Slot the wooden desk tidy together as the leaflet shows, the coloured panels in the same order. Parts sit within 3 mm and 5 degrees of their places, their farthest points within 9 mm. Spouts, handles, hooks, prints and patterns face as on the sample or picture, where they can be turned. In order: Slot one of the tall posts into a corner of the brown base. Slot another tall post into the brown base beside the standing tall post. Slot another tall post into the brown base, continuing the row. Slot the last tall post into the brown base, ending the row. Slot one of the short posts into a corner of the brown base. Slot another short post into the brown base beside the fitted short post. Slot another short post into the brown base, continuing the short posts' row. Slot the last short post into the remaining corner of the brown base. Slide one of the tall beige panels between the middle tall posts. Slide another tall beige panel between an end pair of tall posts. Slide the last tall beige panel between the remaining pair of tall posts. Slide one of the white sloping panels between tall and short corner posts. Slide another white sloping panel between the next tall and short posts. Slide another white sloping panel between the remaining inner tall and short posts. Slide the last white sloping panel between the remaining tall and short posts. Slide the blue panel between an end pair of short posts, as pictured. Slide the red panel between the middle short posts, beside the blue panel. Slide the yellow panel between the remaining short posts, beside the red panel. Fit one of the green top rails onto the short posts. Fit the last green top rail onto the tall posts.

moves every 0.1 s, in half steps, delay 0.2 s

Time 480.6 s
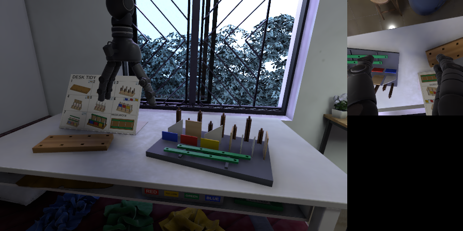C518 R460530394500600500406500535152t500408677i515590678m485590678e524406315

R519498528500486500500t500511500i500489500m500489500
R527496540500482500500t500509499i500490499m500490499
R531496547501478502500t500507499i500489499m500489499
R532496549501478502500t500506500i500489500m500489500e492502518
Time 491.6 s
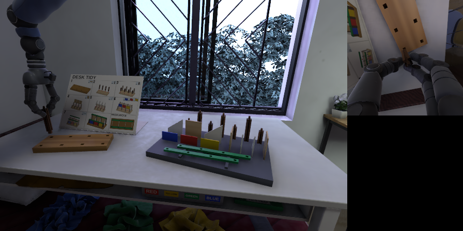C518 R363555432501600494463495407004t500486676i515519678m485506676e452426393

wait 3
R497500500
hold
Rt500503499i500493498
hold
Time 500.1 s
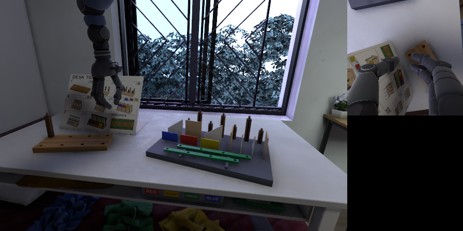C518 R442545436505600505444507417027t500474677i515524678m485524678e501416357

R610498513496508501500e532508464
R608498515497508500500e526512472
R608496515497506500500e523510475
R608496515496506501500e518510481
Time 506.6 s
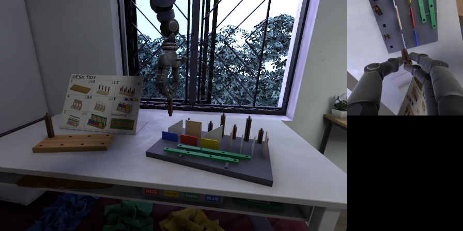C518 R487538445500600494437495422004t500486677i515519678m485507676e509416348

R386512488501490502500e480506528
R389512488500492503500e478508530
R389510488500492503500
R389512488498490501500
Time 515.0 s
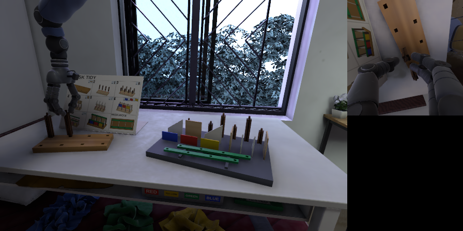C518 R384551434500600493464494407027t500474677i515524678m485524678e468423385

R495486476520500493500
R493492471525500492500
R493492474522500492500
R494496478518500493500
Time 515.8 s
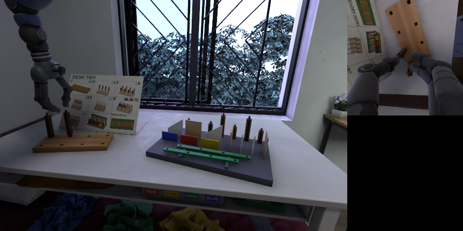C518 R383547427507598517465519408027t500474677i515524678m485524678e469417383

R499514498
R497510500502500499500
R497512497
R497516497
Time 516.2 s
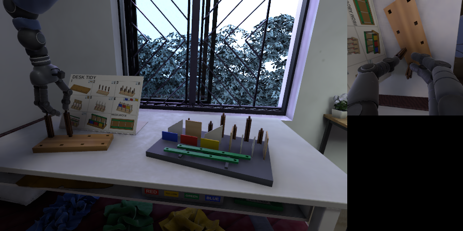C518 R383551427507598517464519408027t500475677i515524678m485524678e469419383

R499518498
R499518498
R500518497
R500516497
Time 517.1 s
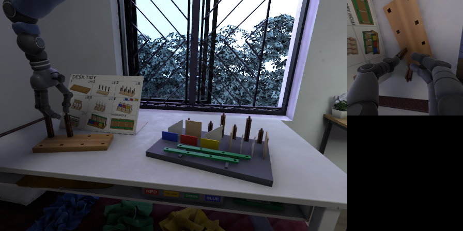C518 R383554427508598519465521409026t500475676i515524678m485524678e468421384

R499504498e500502500
R499500498
R499496498
R499492498
R499490498
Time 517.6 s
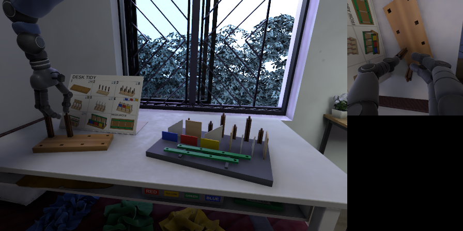C518 R383553427508598519465520409027t500475677i515524678m485524678e468420384

R499486498
R502482499
R510478499t500501499
R533474501497502500500
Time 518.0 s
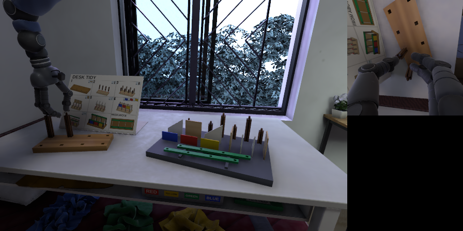C518 R383550427508598518465520409028t500473678i515524678m485524678e469419383

R558474503496504501500
R585478506496506501500e566490453
R600486505496508501500e575492446
R609490506496508501500e575500443
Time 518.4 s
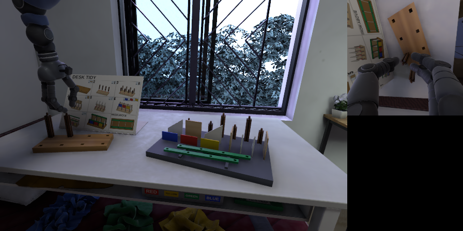C518 R398546428508599515462517409027t500475677i515524678m485524678e478416376

R612496506496508501500e574506441
R610498508496508501500e566506442
R611498509496510501500
R612498506496508501500
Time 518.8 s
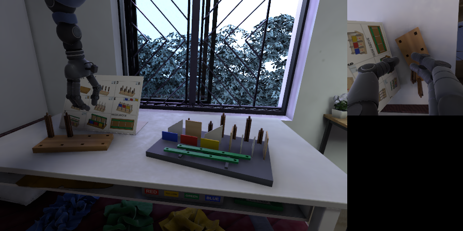C518 R418545429507599512457514411027t500475677i515524678m485524678e494415364

R613498508497508500500
R612498506497508500500e546506449
R610496508494510500500
R612496506496508501500
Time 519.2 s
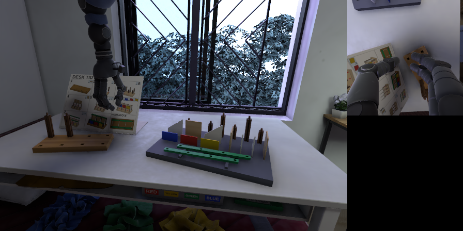C518 R443545431506599509451510413027t500475677i515524678m485524678e506417352

R612496506496508501500
R612498506497508500500e529510464
R612498506497510500500e523506469
R612496506496508501500e522508470
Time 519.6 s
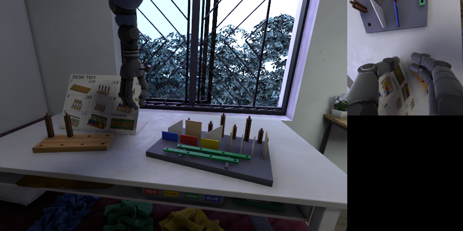C518 R470545433505600504445506417027t500475677i515524678m485524678e513418342

R612496506496508501500e519510476
R612498506497508500500e515512481
R612498506497508500500e511512488
R612498506496508501500e508514493
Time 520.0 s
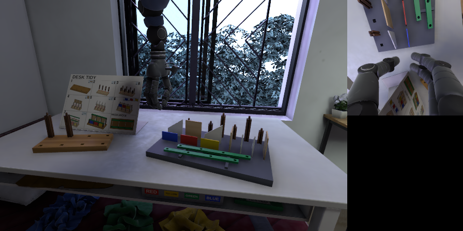C518 R491545435503600501441503420027t500475677i515524678m485524678e518419336

R612496506496510501500e504514499
R610496508497510500500e499516508
R610498508497508500500e496516511
R612496506497508500500
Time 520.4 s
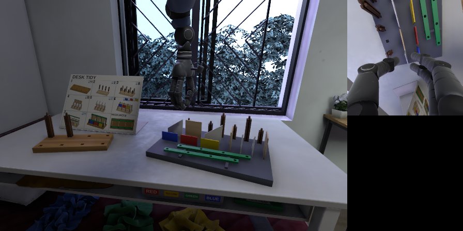C518 R515545436501600498435499424027t500475677i515524678m485524678e519421335

R609496506497508500500
R600500506497508500500
R589504505497506500500
R571506502497506500500
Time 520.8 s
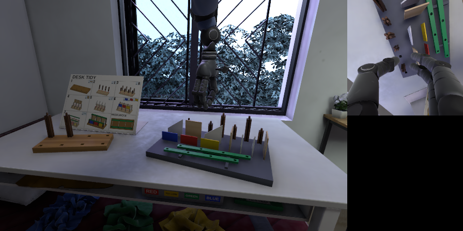C518 R538545438499600496431496428027t500475677i515524678m485524678e517425338

R554508501
R531510502
R516508500502502499500
R504504499
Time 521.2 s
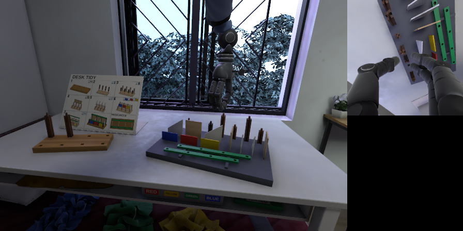C518 R551548439498600494429495429027t500475677i515524678m485524678e515429344

R500500497
hold
hold
hold
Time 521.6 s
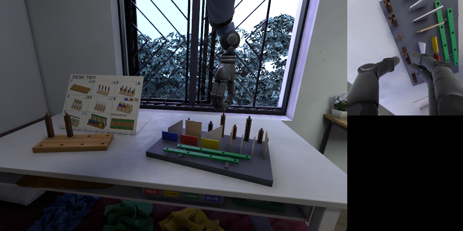C518 R552549439498600495429495430027t500475677i515524678m485524678e515430344

hold
R496494498
hold
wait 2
R496504495
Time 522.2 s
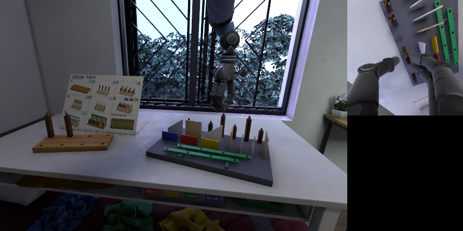C518 R552549439498600495429495430027t500475677i515524678m485524678e515430344

R495514497499500498500
R496528498
R497538500
R497540497
R497536497
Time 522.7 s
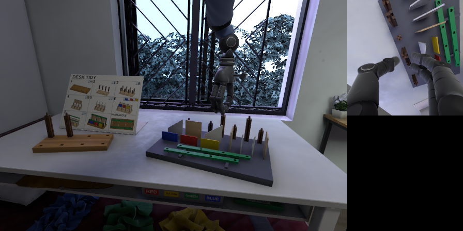C518 R552555439499600494429495430027t500475677i515524678m485524678e515433345

R496524498
R496514498e496534511
hold
hold
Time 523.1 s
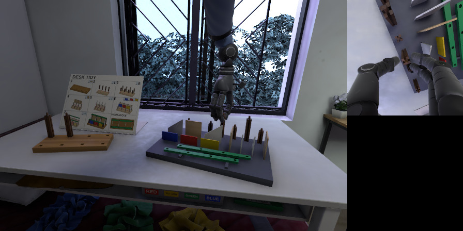C518 R551561439499600494429495430027t500475677i515524678m485524678e515438345

hold
Rt500505500i500494500m500495500
R497496497
Rt500505500i500494500m500495500
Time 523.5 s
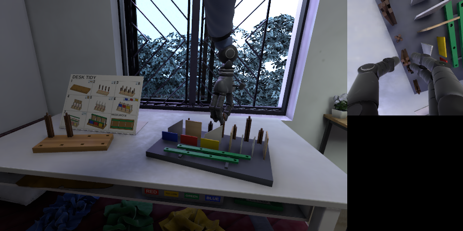C518 R551561439499600494429495430025t500475677i515523678m485523678e515439345

Rt500505500i500494500m500495500
Rt500505500i500494500m500495500
Rt500505500i500494500m500495500
Rt500500499i500499499m500495500
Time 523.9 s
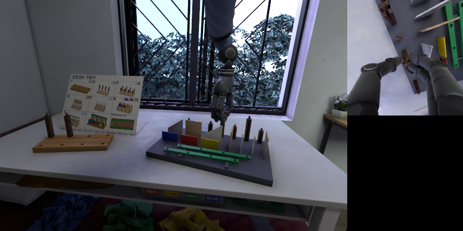C518 R552561439499600494429495430012t500482677i515516679m485516678e516439345

Rt500499499m500495500
Rm500495500
Rm500495500
R496496498t500502499i500498499m500499499
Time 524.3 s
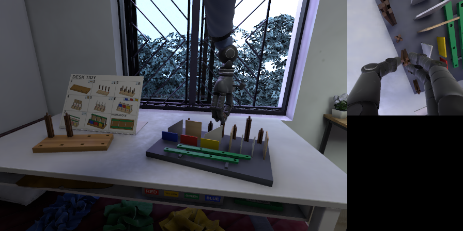C518 R552561439499600494429495430011t500480677i515516678m485511678e515439345

Rt500505499i500496499m500498499
Rt500506498i500495498m500498498
hold
R497490497i500494498
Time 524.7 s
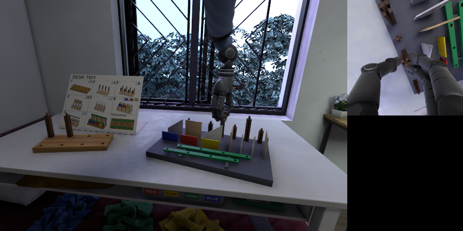C518 R551561439499600494429495430007t500482676i515516678m485508677e515439345

R497480497
R497464500
R497448500
R494428500
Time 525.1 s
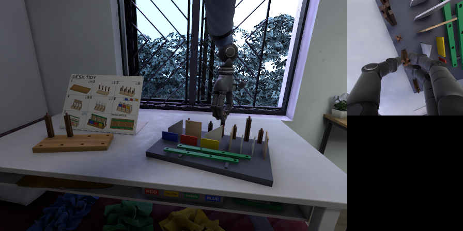C518 R552558439499600494429495430006t500483676i515516678m485507676e516437344

R490410498
R480396499
R462394499498498501500
R436410497498494501500
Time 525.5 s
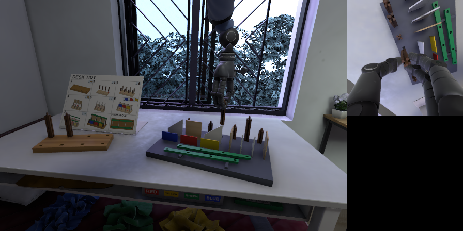C518 R549538439499600495429496430006t500483676i515516678m485507676e516427341

R412434497498492501500e495458491
R395462496498492501500
R387486498498492501500
R384506498498490501500
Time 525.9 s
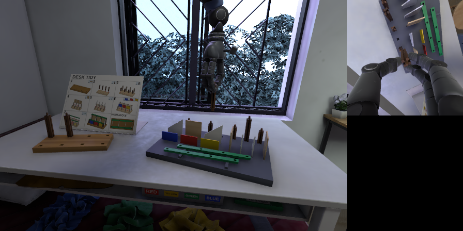C518 R534526439499600495432496427006t500483676i515516678m485507676e516417337

R385514499498490501500
R384516498498490501500e485490519
R384516498500492500500e477476523
R384514498500492500500e478484524
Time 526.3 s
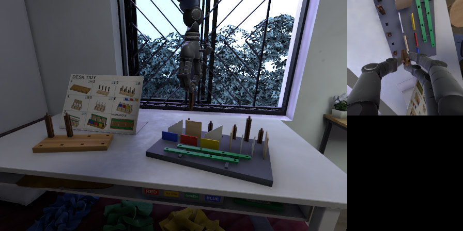C518 R510530438500600494437495422006t500483676i515516678m485507676e515415337

R385514496500490503500e484502524
R384516498500490503500e484512530
R385518496500490503500e481512533
R387516498498490501500
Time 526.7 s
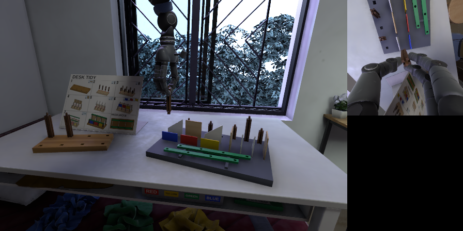C518 R483534437501600494443495418006t500483676i515516678m485507676e511413342

R384514498500492500500
R384516498500492500500
R385516496500490503500e469512543
R387516498500490503500e464510547
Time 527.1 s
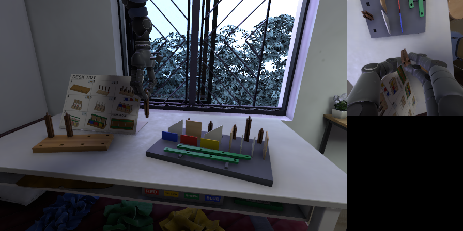C518 R459538437501600493449495414006t500483676i515516678m485507676e506414350

R387516498501492502500e461514550
R385516496500492500500e457514551
R385516496498490501500e452516552
R384518498498490501500e451518553
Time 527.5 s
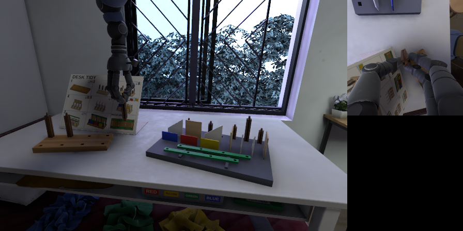C518 R436542436502600493455495411006t500483676i515516678m485507676e497415360

R387522498501490502500e448520553
R394528497501492502500
R407532496500492500500
R425536496500494500500
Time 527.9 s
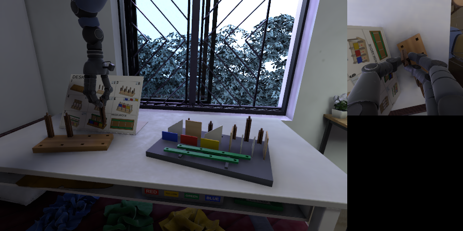C518 R416547436502600493460495408006t500483676i515516678m485507676e486418372

R448538498
R469534498500498503500
R485524498
R493514498
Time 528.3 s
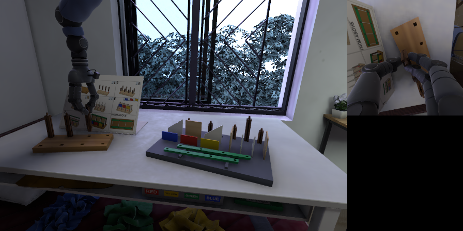C518 R404555436502600493463494407006t500483676i515516678m485507676e479424378

hold
hold
hold
hold
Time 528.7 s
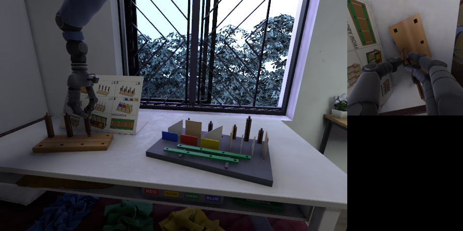C518 R403557436501600493464494407006t500483676i515516678m485507676e479426379

hold
hold
hold
hold
R497498500
hold
hold
R499498498
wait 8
R499498498499502498500
R499500498499504498500
R499502498499506498500
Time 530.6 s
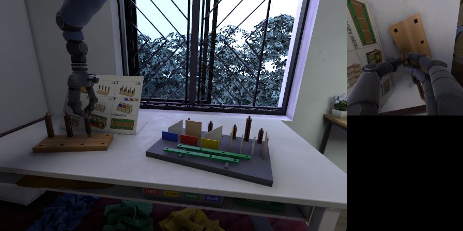C518 R404557436501600493463494407006t500483676i515516678m485507676e478426379

R499502498500506500500
R497504500500504500500
R497506500
R496506498
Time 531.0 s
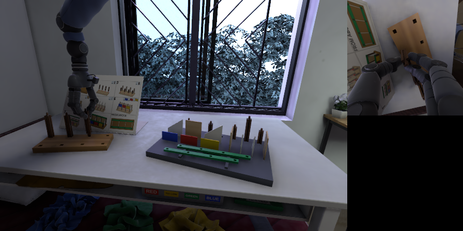C518 R404558436501600492460493409006t500483676i515516678m485507676e479427379

R499504498
R499502498
hold
Ri500493498
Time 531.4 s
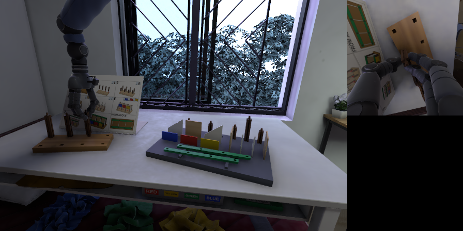C518 R404560436501600492460493409006t500483676i515516678m485507676e478428380

hold
Rt500502499i500495498
Rt500501500i500498500
Rt500499500i500501500m500501500
Rt500498500i500503500m500503500
Rt500497500i500504500m500504500
Rt500496500i500504500m500505500
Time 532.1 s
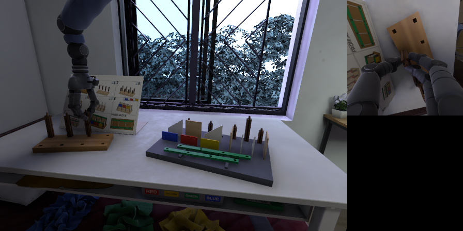C518 R404560436501600492460493409008t500482676i515517678m485508676e478428380

Rt500493500i500506500m500513501
Rt500496501m500513502
Rt500497501i500503500
hold
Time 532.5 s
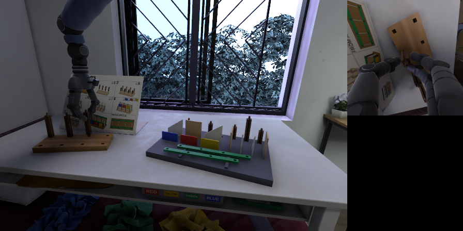C518 R404560436501600492460493409023t500476676i515523678m485519677e478428380

R497496500m500502500
hold
R496494498m500501500
R497486497e497492500
R499476498e502486496
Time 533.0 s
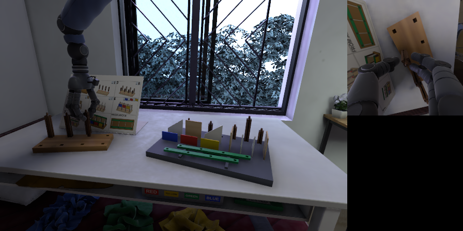C518 R404560436501600492460493409026t500475677i515524678m485523678e478428380

R497460500e500478494
R497450497e503474492
R498454494504500499500e506474489
R496464490509500498500
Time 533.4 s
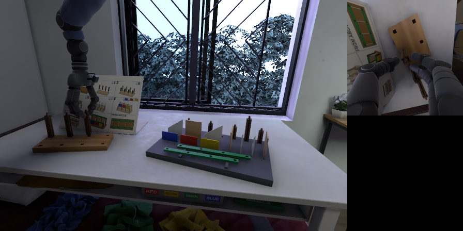C518 R403554436501600492460493409026t500475677i515524678m485524678e479423378

R494478481514500495500
R493486477520500493500
R492492475522500492500
R492494475522500492500
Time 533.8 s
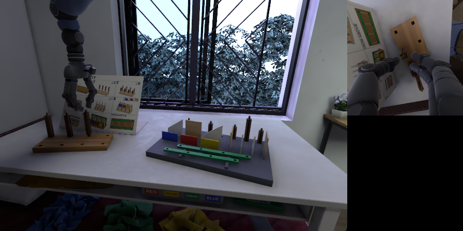C518 R403548433504600503460504409026t500475677i515524678m485524678e482418375

R493496480519500494500
R494500484513500497500
R496508490507500496500
R497516497
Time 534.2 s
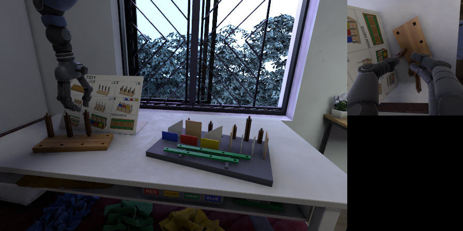C518 R402547429508599515460517410026t500475677i515524678m485524678e483417373

R496516498
R497514497
R499512498
R499512498e501510502
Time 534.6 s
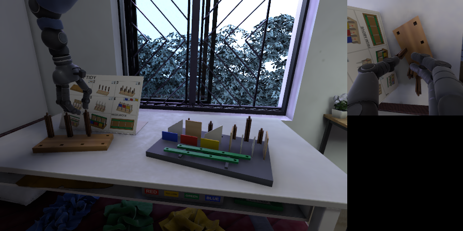C518 R402550429510598517460520410026t500475677i515524678m485524678e482419374

R499516498t500499500e501510502
R499518498
R499518498
R499518498
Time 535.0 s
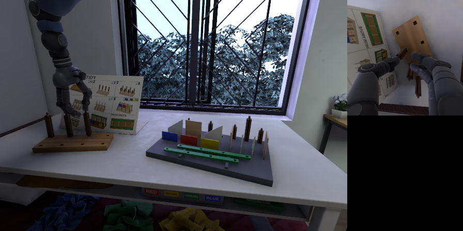C518 R402552429510598518460520411026t500475676i515524678m485524678e482420375

R499516498t500498502
hold
R497510497
Rt500499502
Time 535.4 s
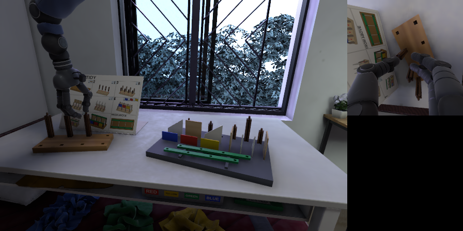C518 R402553429510598518460521411026t500475676i515524678m485524678e482420375

hold
R497506497
R499502498
R499496498
R499492498t500500501
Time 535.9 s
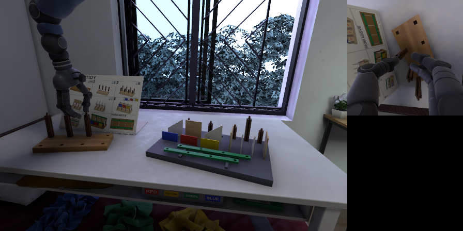C518 R402553429510598518460521411027t500474677i515524678m485524678e482420375

R497490497
R499488498
R502482499t500500499
R509478498t500501499
